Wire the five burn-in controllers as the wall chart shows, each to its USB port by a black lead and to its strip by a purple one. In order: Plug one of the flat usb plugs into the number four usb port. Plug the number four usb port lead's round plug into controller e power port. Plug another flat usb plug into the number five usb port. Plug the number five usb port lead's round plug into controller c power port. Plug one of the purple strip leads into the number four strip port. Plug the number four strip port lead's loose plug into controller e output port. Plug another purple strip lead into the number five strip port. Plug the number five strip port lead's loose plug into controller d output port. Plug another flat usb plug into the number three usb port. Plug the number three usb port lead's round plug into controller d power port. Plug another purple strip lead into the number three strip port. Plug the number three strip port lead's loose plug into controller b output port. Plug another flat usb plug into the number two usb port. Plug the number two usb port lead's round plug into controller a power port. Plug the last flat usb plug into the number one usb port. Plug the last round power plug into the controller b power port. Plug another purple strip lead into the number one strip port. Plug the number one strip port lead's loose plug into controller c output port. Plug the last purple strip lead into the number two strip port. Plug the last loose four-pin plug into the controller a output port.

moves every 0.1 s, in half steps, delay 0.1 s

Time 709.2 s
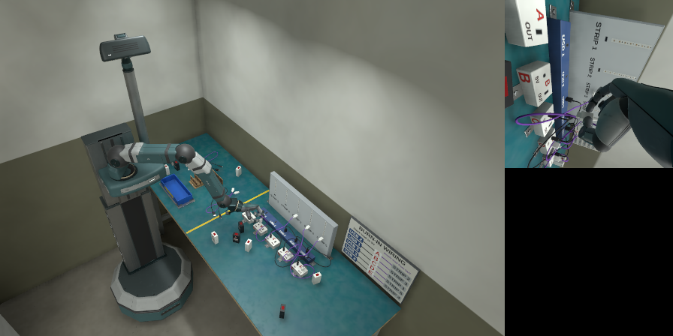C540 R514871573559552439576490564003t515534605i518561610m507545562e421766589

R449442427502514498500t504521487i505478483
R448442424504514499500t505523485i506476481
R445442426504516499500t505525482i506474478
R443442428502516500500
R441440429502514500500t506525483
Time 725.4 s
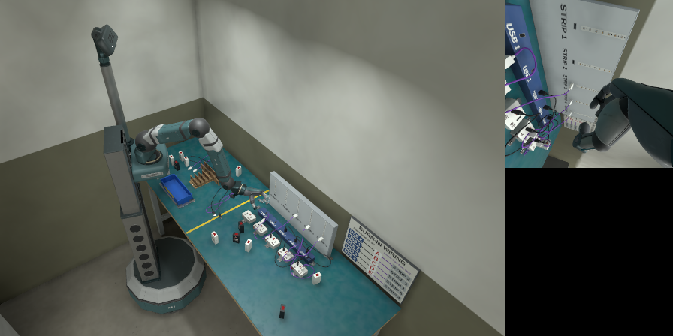C540 R520849583551551431584487552020t517523606i517571608m507543574e436739611

R502472512527508496500
R503484517533510495500
R501490518535512496500
R501490518535512496500
R501490518533512495500
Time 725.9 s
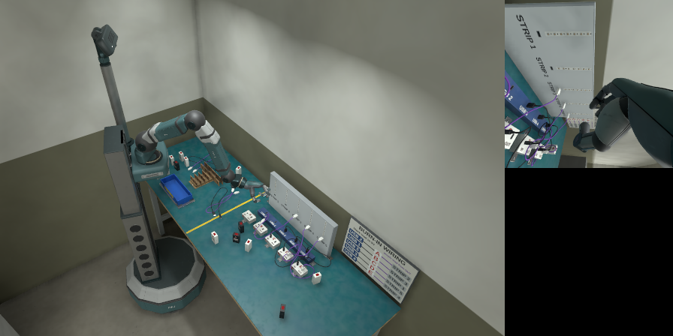C540 R520843587547567443588471539019t517523606i517571608m507543574e433734612

R501492520533512495500
R501492520535512496500
R501492518535512496500
R499492518533512495500
R499492518533514495500
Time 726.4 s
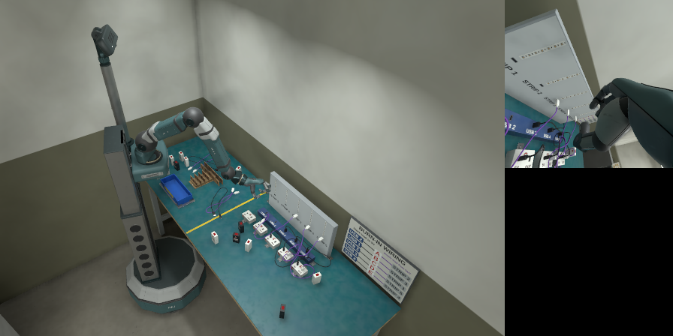C540 R520842592545579459589459520019t517523606i517571608m507543574e432731614

R499494518535514496500
R501494518535514496500
R501494518533514495500
R499492518533514495500
R497494518533514497500
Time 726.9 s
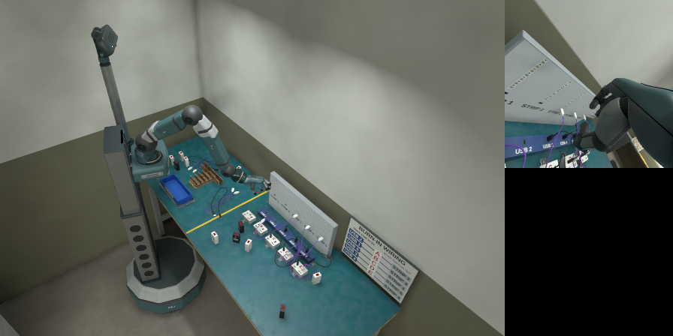C540 R520840598545587481588453492019t517523606i517571608m507543574e431729615

R499494518533514497500
R499494518533514497500
R497494518533514495500
R497494518535516496500
R497494518535516498500
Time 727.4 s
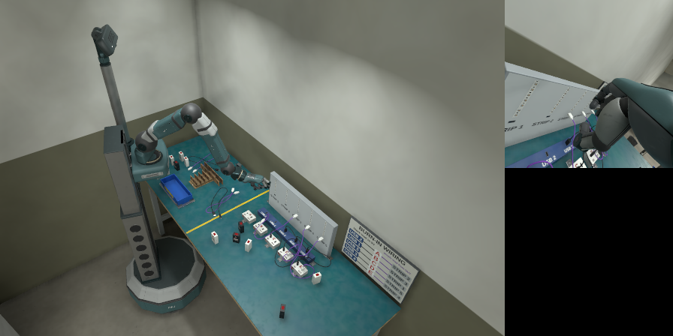C540 R520839604547588503583456467019t517523606i517571608m507543574e430727616

R497496518533514497500
R497496518533514497500
R497494518533516497500
R497494518533516497500
R495496517533516497500
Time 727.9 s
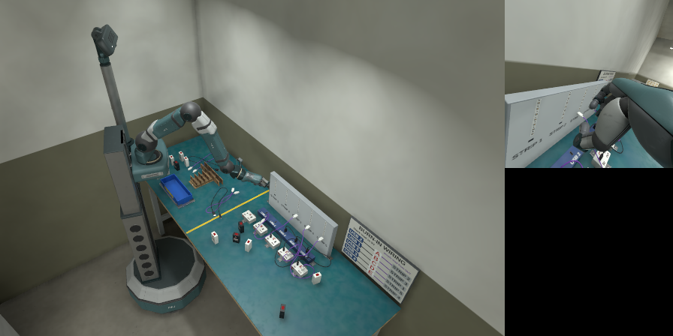C540 R519837609551583523576468444019t517523606i517571608m507543574e429726618

R495496517533516497500
R497496520533516499500
R497496520533516499500
R495496517533516499500
R495496515529514499500
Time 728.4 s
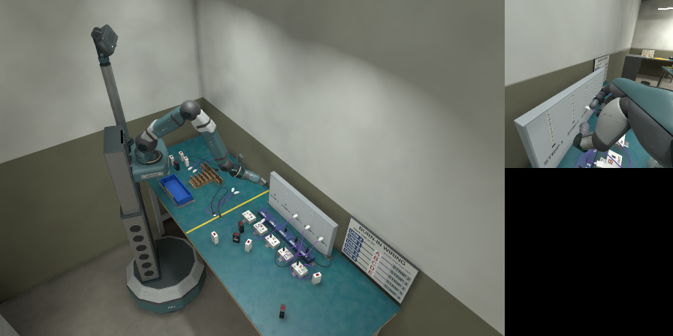C540 R518835614557572539566487426019t517523606i517571608m507543574e428725620

R495498515525512498500
R498498512518508499500
R499498508512506500500
hold
hold
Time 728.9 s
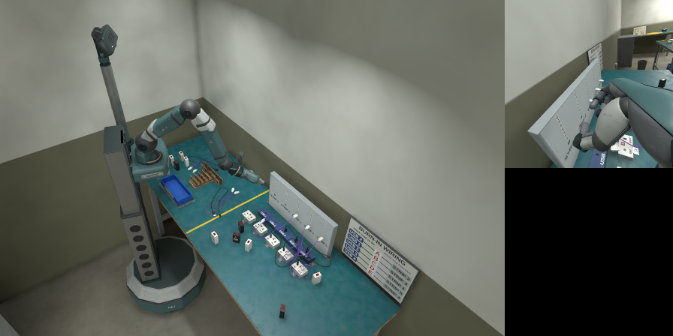C540 R518835618561564546560500420019t517523606i517571608m507543574e428724621

hold
B496500496
B485500484
B469501467
R493496495 B455502452
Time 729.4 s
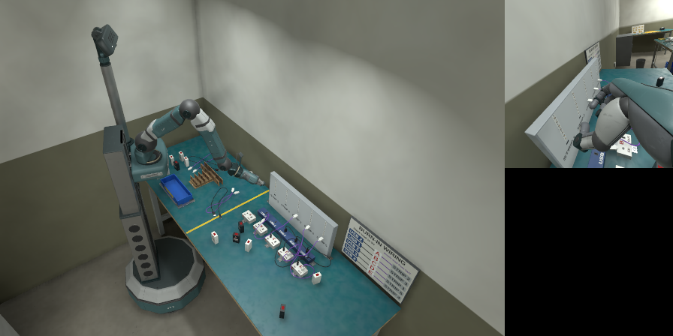C540 R515835612562565544557500418019t517523606i517571608m507543574e422724615

R493496495 B446503443
B444503442
R500500500 B449502447
B460502458
R504502501 B474501472
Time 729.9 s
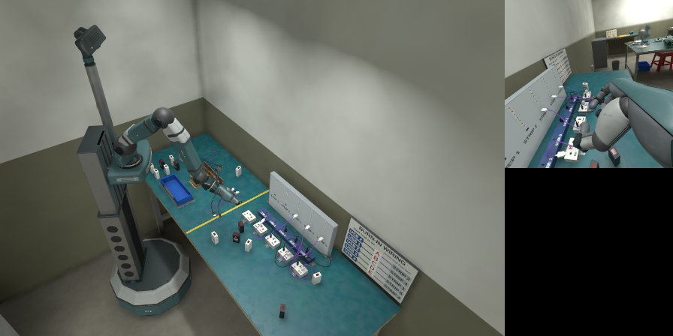C540 R481834574570564530540500408019t517523606i517571608m507543574e393724596

B490500488
R507502505 B501500489
R506502503 B508500475
R501502496 B511500457
R497500493 B513500444
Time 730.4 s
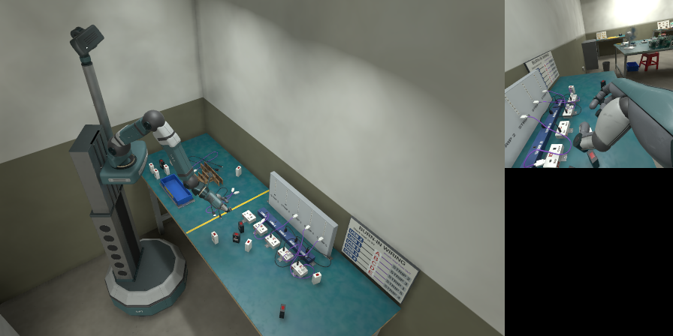C540 R475835562572565525533500406019t517523606i517571608m507543574e390724590

B515499434
R500500500 B517499427
B518499426
B518499429
B517499434
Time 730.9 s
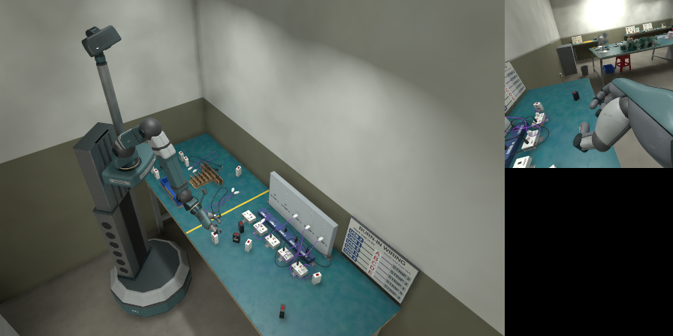C540 R464835523576565506509500400019t517523606i517571608m507543574e389724571

B514499443
B510500456
R500498502 B507500472
hold
R502500502 B507500508
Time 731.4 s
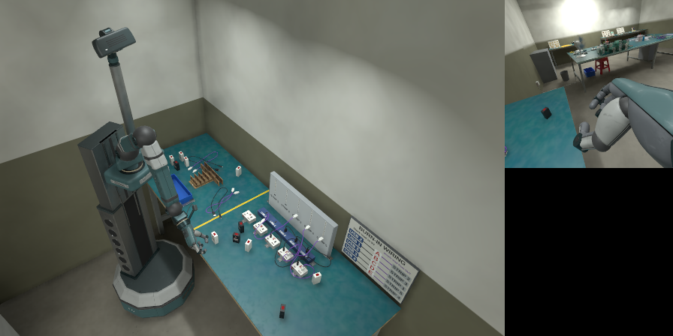C540 R452835500576564494492500400019t517523606i517571608m507543574e387724562

R500500502 B515500528
R504500501 B526501546
B534502558
R504502501500500500500 B538502563
B537502561
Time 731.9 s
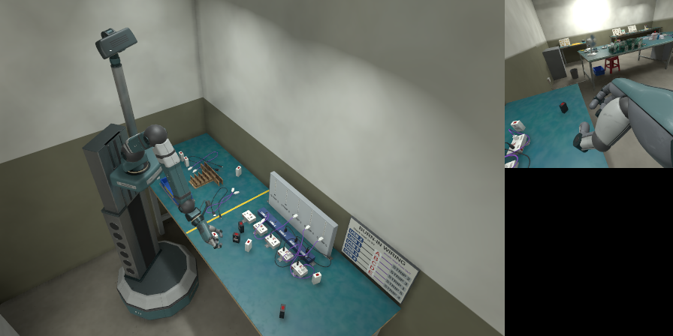C540 R479835515576564505507500400019t517523606i517571608m507543574e408724567

B532502555
B525501542
B514501523
R496498499
R494498497
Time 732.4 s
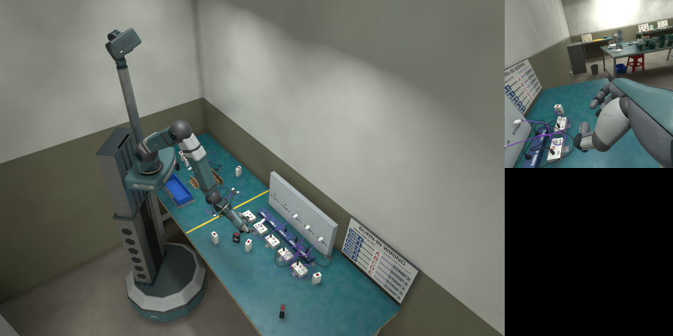C540 R505835534575565516521500402019t517523606i517571608m507543574e424724573

hold
R502500500
hold
hold
hold
